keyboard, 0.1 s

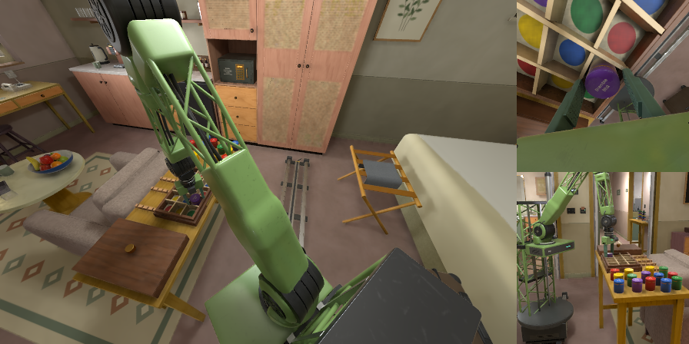R -313 700 522, 0 100 0, 86 0 52, 64. Base. Camera 754, 0 70 72, 100 0 0

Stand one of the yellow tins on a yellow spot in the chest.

-
